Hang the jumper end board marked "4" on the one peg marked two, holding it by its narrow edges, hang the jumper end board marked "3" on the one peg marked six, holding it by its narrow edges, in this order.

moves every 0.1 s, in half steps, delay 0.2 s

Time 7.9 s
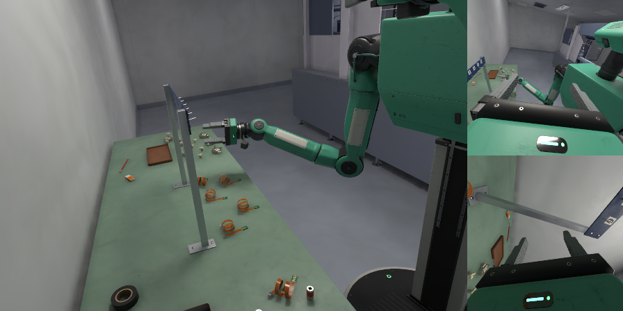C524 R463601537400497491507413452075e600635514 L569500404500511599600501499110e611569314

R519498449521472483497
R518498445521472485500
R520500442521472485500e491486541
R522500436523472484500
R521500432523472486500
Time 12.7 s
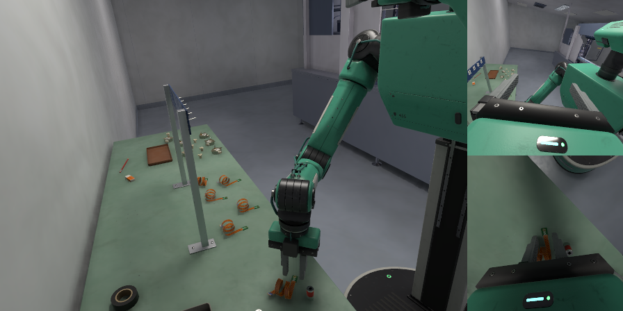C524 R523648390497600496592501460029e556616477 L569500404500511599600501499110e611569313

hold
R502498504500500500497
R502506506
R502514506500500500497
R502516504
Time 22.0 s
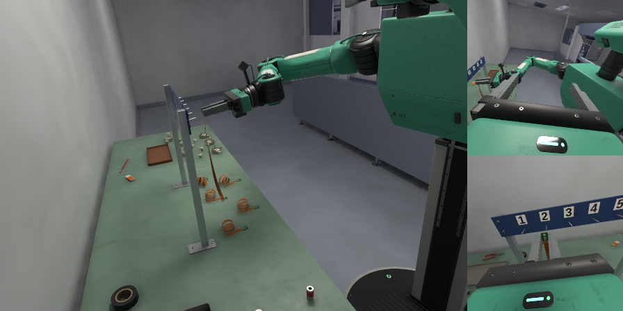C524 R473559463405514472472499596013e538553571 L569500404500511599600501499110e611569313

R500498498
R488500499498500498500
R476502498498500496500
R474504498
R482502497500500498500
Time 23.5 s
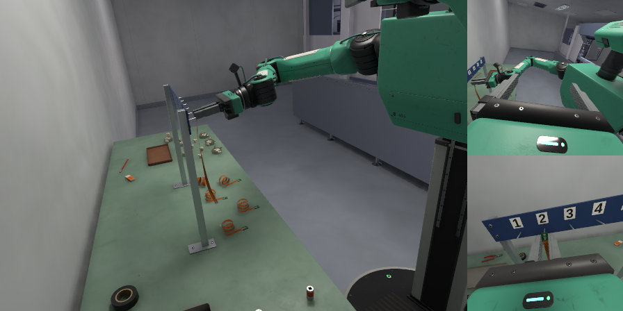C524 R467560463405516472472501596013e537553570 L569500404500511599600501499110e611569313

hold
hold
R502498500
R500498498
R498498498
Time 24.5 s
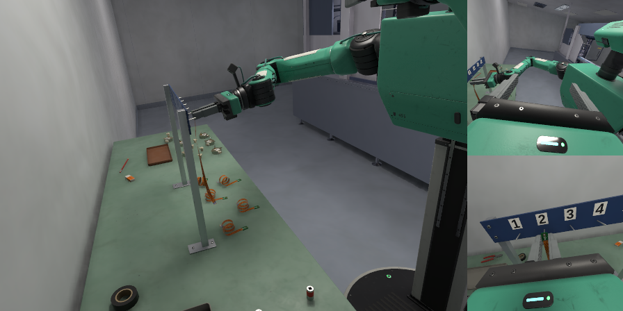C524 R466560462405516472472501596013e536553569 L569500404500511599600501499110e611569313

R494500496
R494500496
R494500498
R494500498
hold
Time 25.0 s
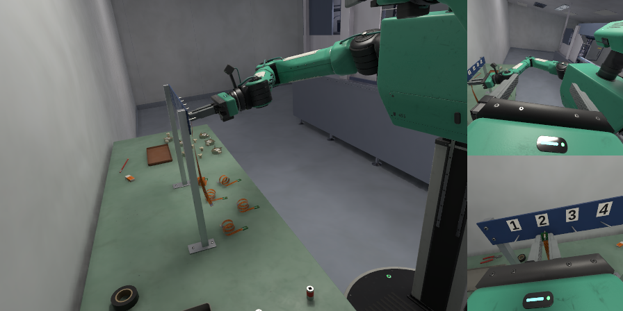C524 R463561461405516472472501596013e535554568 L569500404500511599600501499110e611569313

hold
hold
hold
hold
hold
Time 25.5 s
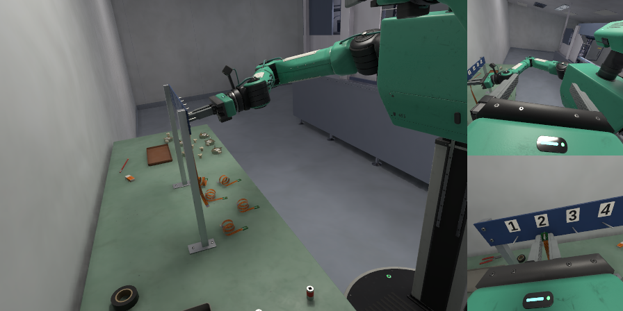C524 R462561461405516472472501596013e535554568 L569500404500511599600501499110e611569313

hold
hold
hold
hold
hold
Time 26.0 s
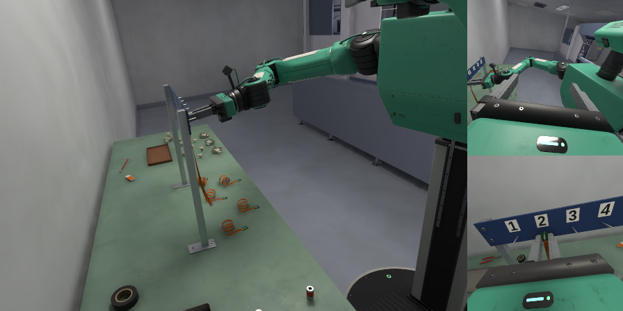C524 R462561461405516472472501596013e535554568 L569500404500511599600501499110e611569313

hold
hold
R504498500500500500516
hold
hold
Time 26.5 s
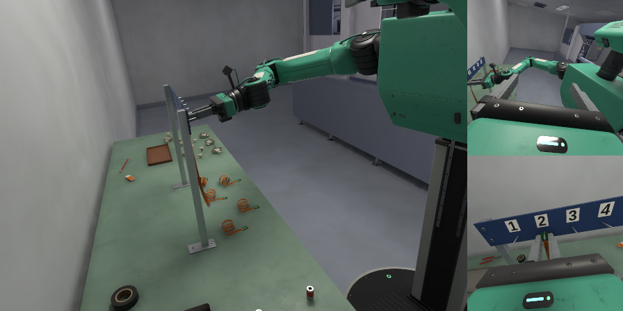C524 R462561461405516472472501596013e535554568 L569500404500511599600501499110e611569313

hold
hold
hold
hold
R502496498
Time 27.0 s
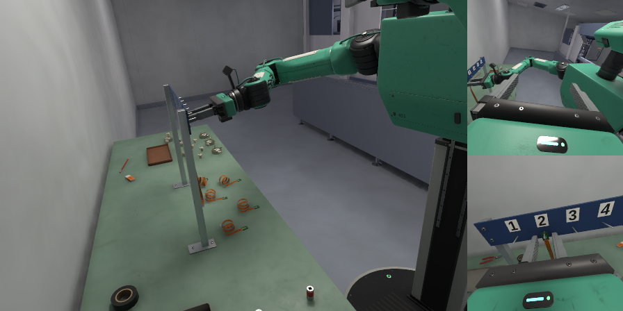C524 R462561461405516472472501596029e535554568 L569500404500511599600501499110e611569313

hold
hold
hold
hold
hold
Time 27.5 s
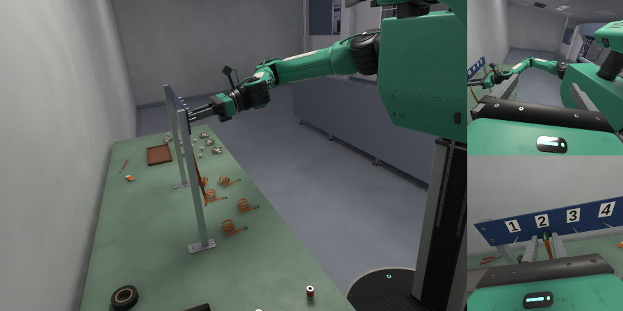C524 R462561461405516472472501596029e535554568 L569500404500511599600501499110e611569313

hold
hold
hold
hold
hold
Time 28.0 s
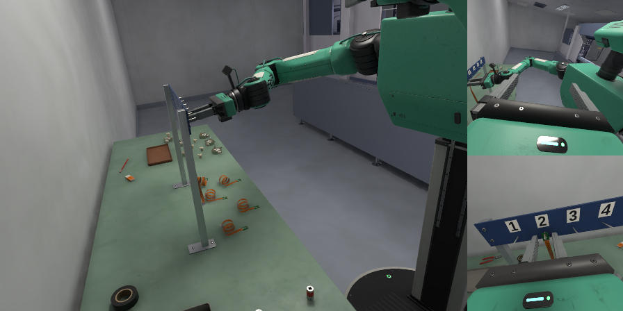C524 R462561461405516472472501596029e535554568 L569500404500511599600501499110e611569313

hold
hold
hold
hold
hold
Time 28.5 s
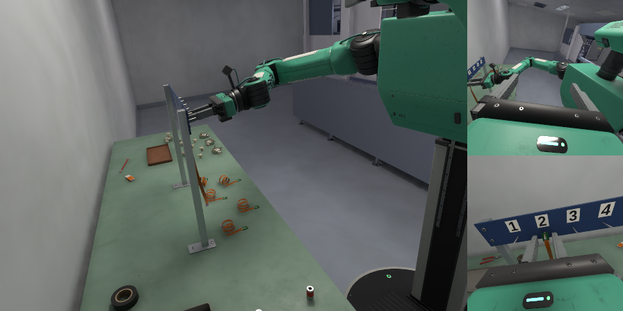C524 R462561461405516472472501596029e535554568 L569500404500511599600501499110e611569313

hold
hold
hold
hold
hold
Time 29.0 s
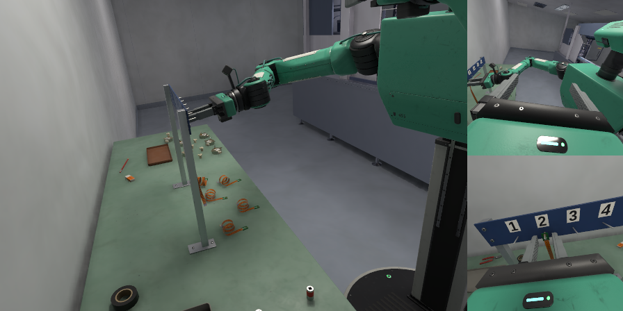C524 R462561461405516472472501596029e535554568 L569500404500511599600501499110e611569313

hold
hold
hold
R524494506
R549492513
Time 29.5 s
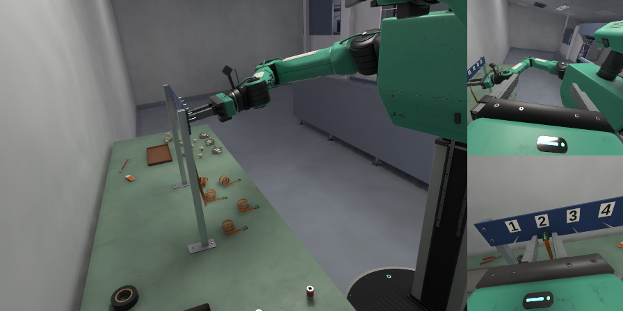C524 R462561461405516472472501596029e535554568 L569500404500511599600501499110e611569313

R572488521e520482529
R584490530498502500503
R576502549490510495500
R550520563481516491500
R517534569477520490500
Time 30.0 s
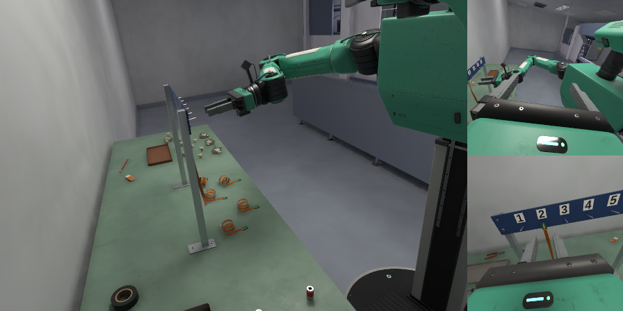C524 R478560467405516473473503596032e540551574 L569500404501511599600501499110e611569313

R491542569475522488503
R482544565473522486500
R484548565473524486500
R490550563473524488500
R492548561475524488504
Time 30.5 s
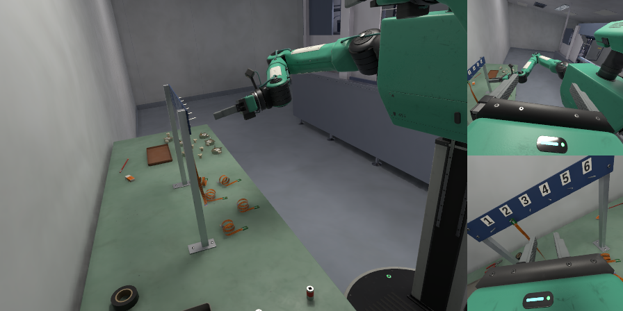C524 R479570485403522487493527596035e550547583 L569500404500511599600501499110e611569313

R492550559475524486500
R492552553475522486500
R489554549475522488500
R487554547475524488504
R489554545475524486500
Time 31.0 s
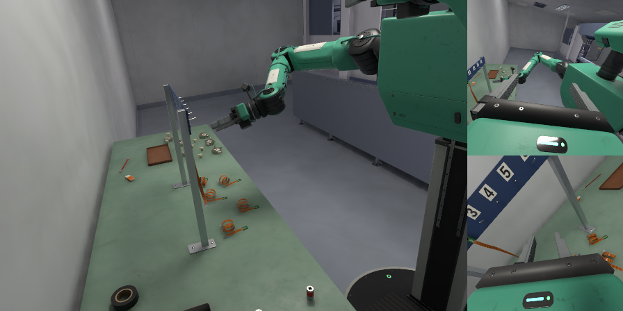C524 R476585501406533501519549585039e555544587 L569500404500511599600501499110e611569313

R489554543473522486500
R489554541475522488500
R489554539475522488504
R489554537475522486500
R488554535475522486500
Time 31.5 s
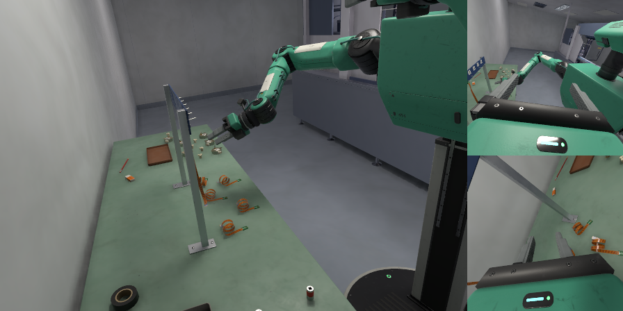C524 R472601514412546512542564564048e556544588 L569500404500511599600501499110e611569313

R488556531475524488500
R486556529475524488504
R482556527473522486500
R480554523473522486500
R477552518475522488500
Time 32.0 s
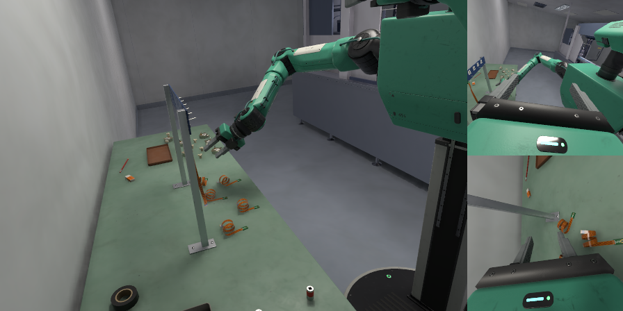C524 R467617523422561517562570536051e556547587 L569500404500511599600501499110e611569313

R475548514477520488503e481520483
R477542512479518487500e481516483
R478534507481516491500
R482528505485514493500
R488520505490510495500
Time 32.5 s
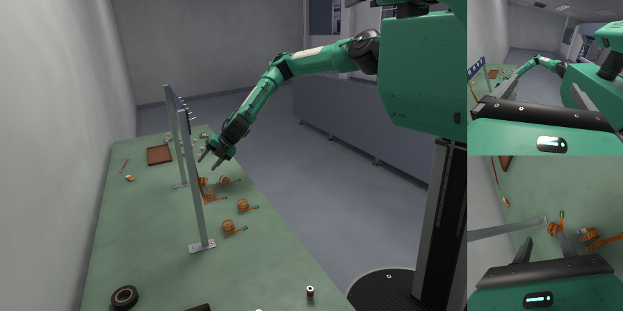C524 R460631527434573515575566507054e552551584 L569500404500511599600501499110e611569313

R494508502
hold
hold
R503500510499500488495
R503506520496500476486
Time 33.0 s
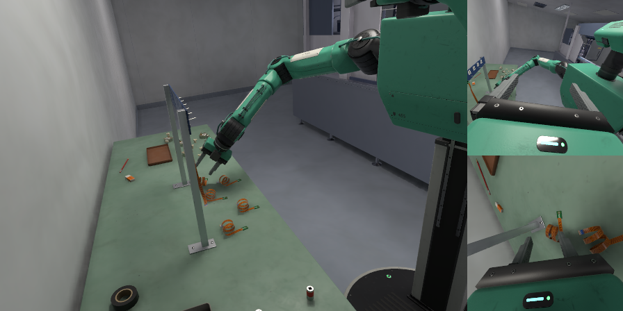C524 R457636528437576514577564498054e550554582 L569500404500511599600501499110e611569313

R502512524494500470500
R502516524492500468492
R501518520492498466500
R503520516492498464497
R503524512492500464500
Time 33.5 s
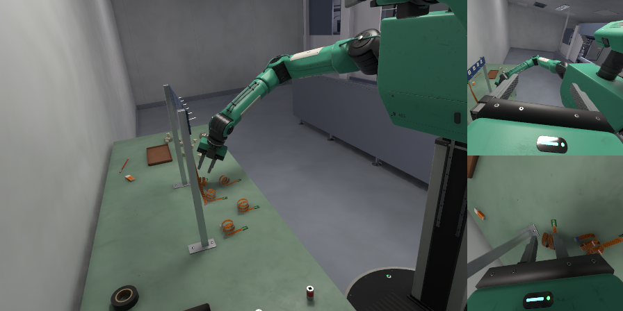C524 R457639534457590510590544496032e549553582 L569500404500511599600501499110e611569313

R503528510492500464500
R504530506494500466500
R504528504494500468500
R504524502494500474500
R502516500497500482500
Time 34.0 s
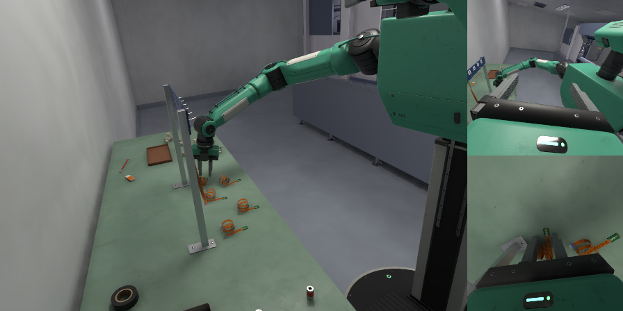C524 R457647536488599503599512494029e543558575 L569500404500511599600501499110e611569313

R502506498499500490500
hold
hold
R504498500500500502497
R504504500
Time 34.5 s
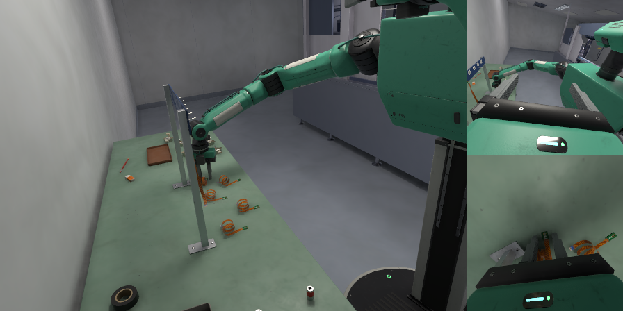C524 R457651537501600500600499494029e539562569 L569500404500511599600501499110e611569313

R502508498500500500496
R502508498
R504508498
hold
R504506500
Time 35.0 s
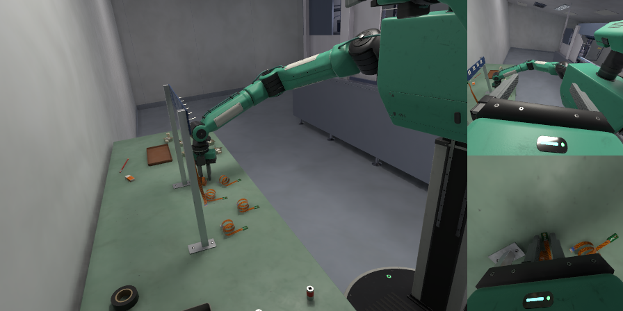C524 R457652537500600500600500494022e539563569 L569500404500511599600501499110e611569313

R504504500
hold
hold
R504502498500500500478
hold
hold
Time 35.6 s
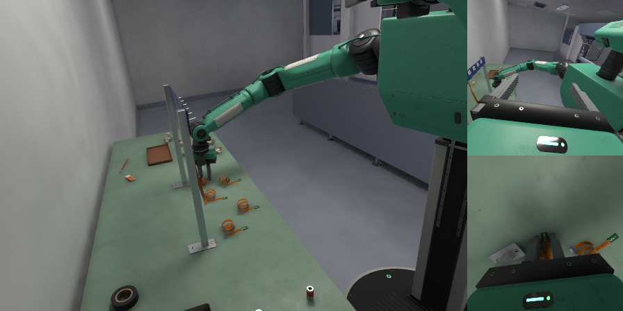C524 R457652537500600500600500494023e539563569 L569500404500511599600501499110e611569313

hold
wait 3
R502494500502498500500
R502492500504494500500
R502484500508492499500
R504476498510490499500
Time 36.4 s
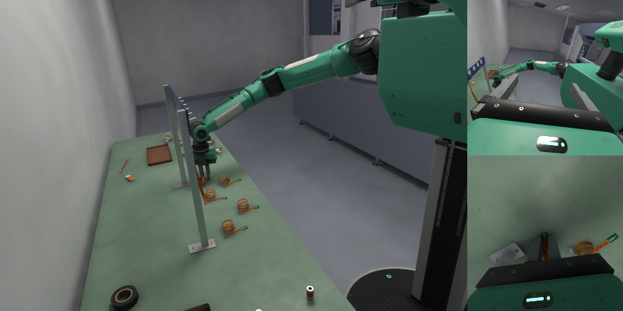C524 R457652536500600501600500495013e539563569 L569500404500511599600501499110e611569313

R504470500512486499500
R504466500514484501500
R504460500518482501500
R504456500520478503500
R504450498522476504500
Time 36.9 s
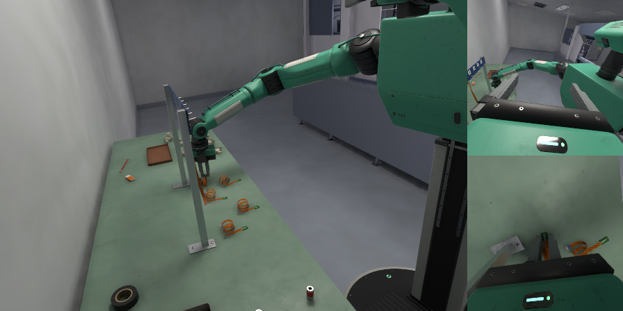C524 R458646536500599510600500506014e538561569 L569500404500511599600501499110e611569313

R506444498524474504500
R508444497524472504500
R506444500524472506500
R506444500523474508500
R508444497523474510500
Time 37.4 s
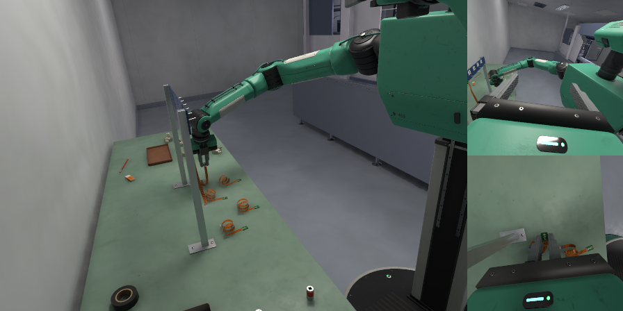C524 R458633536491595530595500530014e538556571 L569500404501511599600501499110e611569313

R508444497523472510500
R508444499521472513500
R508444499521472515500
R508444497521474515500
R508444497519474515500
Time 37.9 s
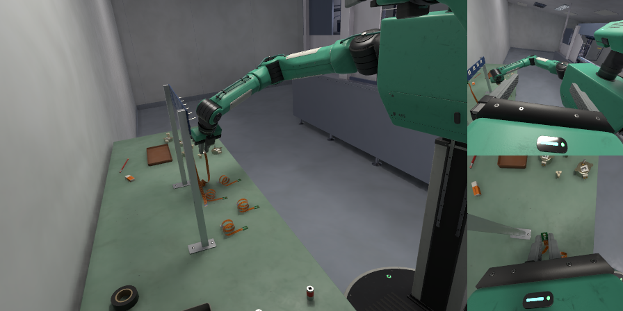C524 R460618536472585545584500554013e541551575 L569500404501511599600501499110e611569313

R508444497519472517500
R508444497517472517500
R508440497515470515500
R508438499511470515500
R510438499511470515500
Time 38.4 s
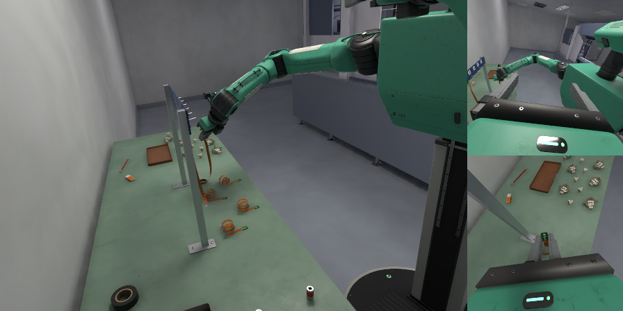C524 R461603535448570548568500574013e547546581 L569500404501511599600501499110e611569313

R510436497509468515500
R508436497507468516500
R508436497507468514500
R508434497507468514500
R508434497505466516500
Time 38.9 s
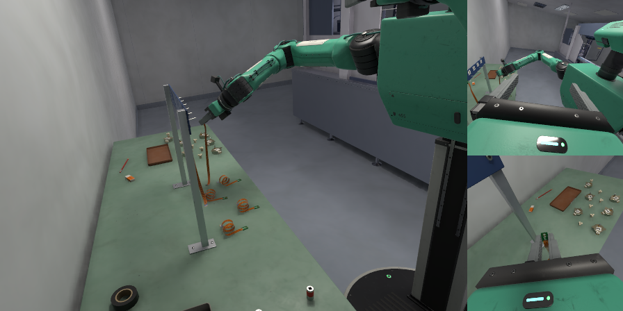C524 R463586535426557536543500590013e559538590 L569500404501511599600501499110e611569313

R508438495503466516500
R505444490501468518500e550480521
R501450486501468520500e543490517
R495460482501468520500e533488510
R493466478500470522500e522490506
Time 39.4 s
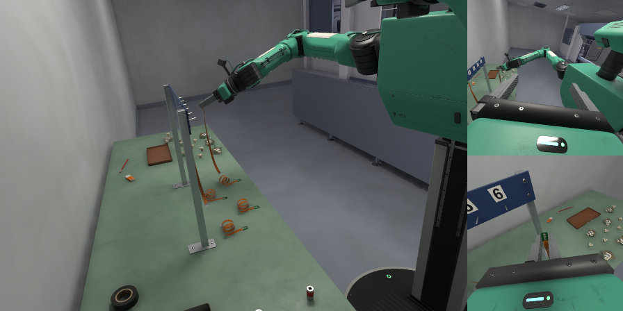C524 R464570534411544512514500599013e574530597 L569500404500511599600501499110e611569313

R490476477499472520500
R488476477497476518500
R490486477497478516500
R490490477497480514500
R491494479499484512500
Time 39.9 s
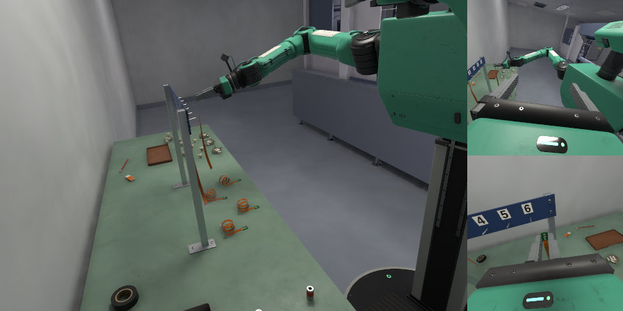C524 R461562528404526487487500599013e580528599 L569500404501511599600501499110e611569313

R491496481499488510500
R493498484499490508500
R495498490498494506500
R500498494
R504496496500498500500
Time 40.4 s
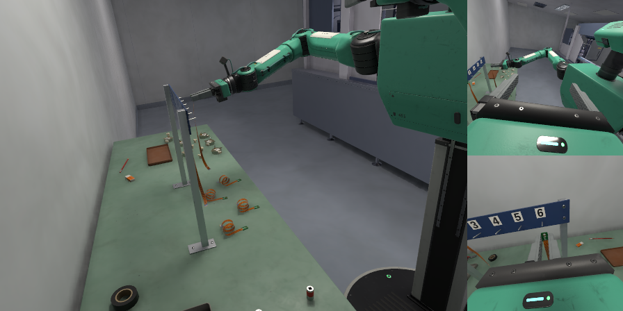C524 R458561523405516473473500596013e578530599 L569500404500511599600501499110e611569313

hold
hold
R502498500
hold
hold
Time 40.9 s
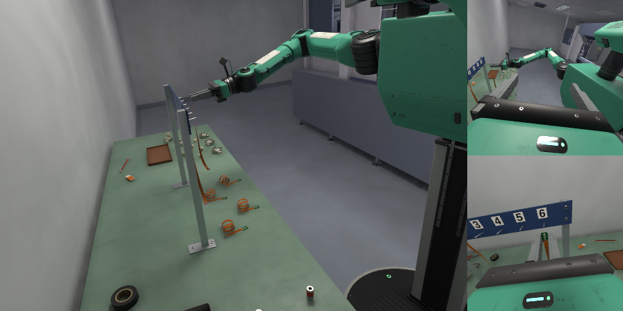C524 R458561522405515472471500596013e578530598 L569500404500511599600501499110e611569313

hold
hold
hold
hold
hold
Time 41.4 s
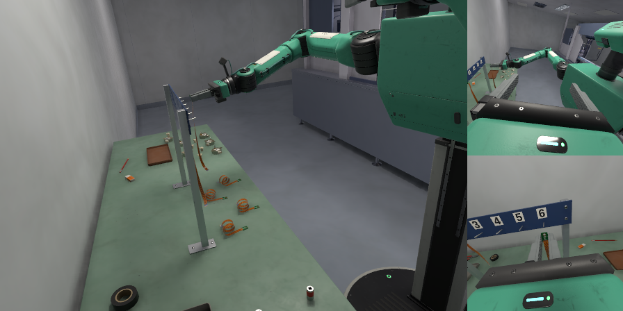C524 R457561523405515472471500596013e578530598 L569500404500511599600501499110e611569313

hold
hold
hold
hold
hold
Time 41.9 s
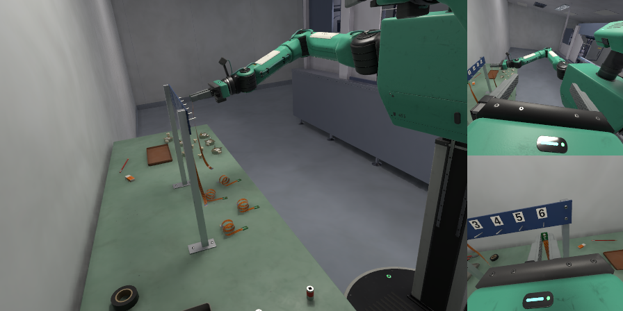C524 R457561523405515472471500596013e578530598 L569500404500511599600501499110e611569313

hold
hold
hold
hold
hold
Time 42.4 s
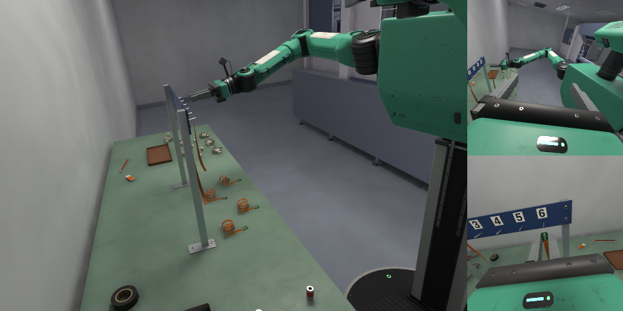C524 R457561523405515472471500596013e578530598 L569500404500511599600501499110e611569313

hold
hold
hold
hold
hold
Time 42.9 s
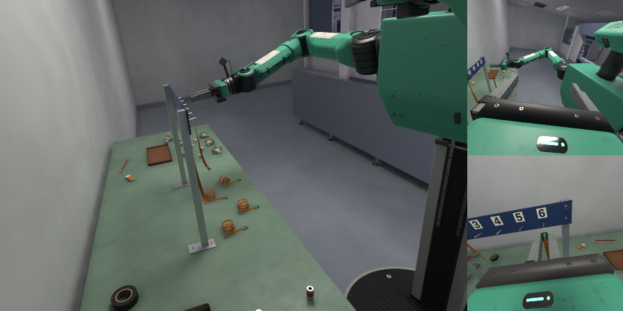C524 R457561523405515472471500596013e578530598 L569500404500511599600501499110e611569313

hold
hold
R494496494
R481494491498502500500
R477494490
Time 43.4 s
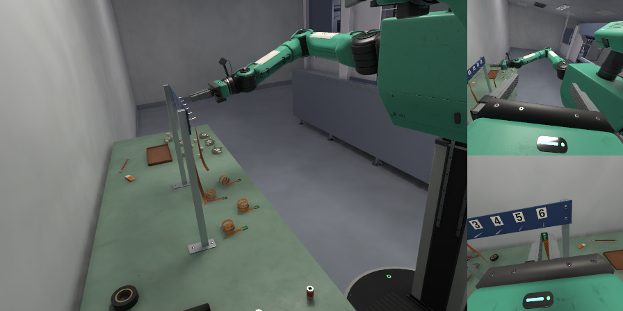C524 R457561523405515472471500596013e578530598 L569500404500511599600501499110e611569313

R477496492
R485496493
R492496497
R498496498
hold
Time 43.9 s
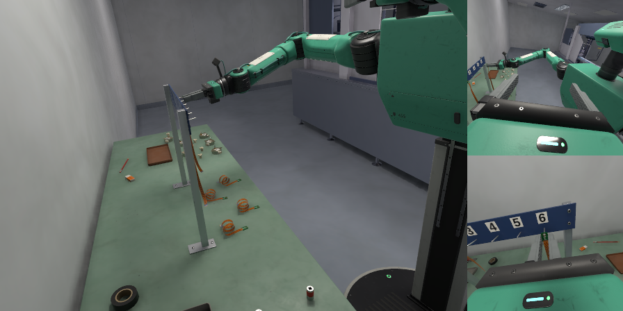C524 R451560520405515472472501596013e573532597 L569500404500511599600501499110e611569313

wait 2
R502498498
R500498498
R496498496
R494498496
R494498496
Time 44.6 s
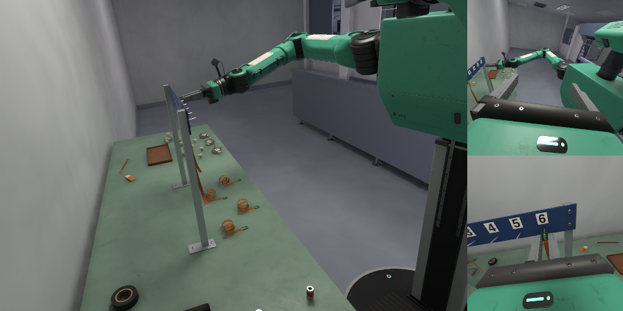C524 R450560520405515472472501596013e572533596 L569500404500511599600501499110e611569313

R494498498
R496498496
R496498496
R494500496
R494500496
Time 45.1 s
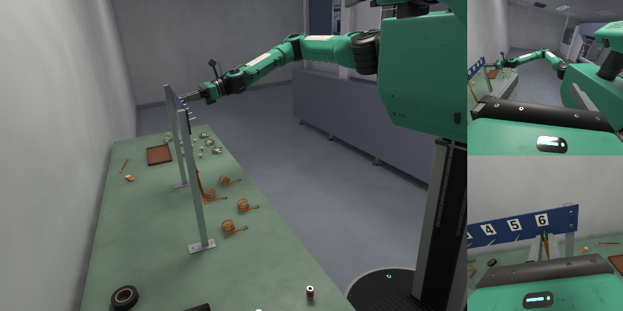C524 R448561519405515472472501596013e569533595 L569500404500511599600501499110e611569313

R494500496
R494498496
hold
hold
hold
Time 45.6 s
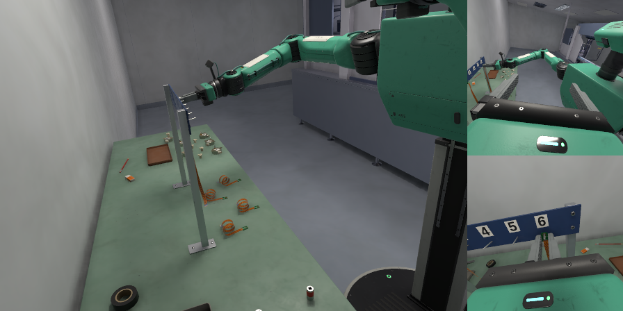C524 R445561519405515472472501596013e567534594 L569500404500511599600501499110e611569313

R504498500
R504498500500500500516
hold
hold
hold
R506496500
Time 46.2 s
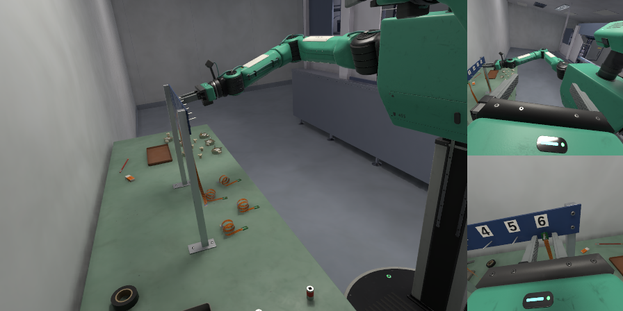C524 R445561519405515472472501596029e567534594 L569500404500511599600501499110e611569313

R520494505
R539490509
R559488516
R571486517
R571486517500500502500
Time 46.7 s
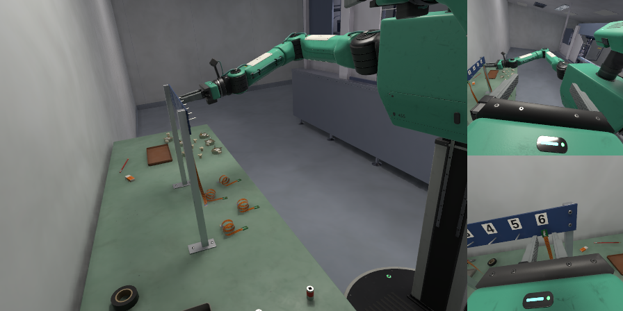C524 R451560520405515472472501596029e571533596 L569500404501511599600501499110e611569313

R561488516e555490518
R549490513
R537492509
R522496504
hold
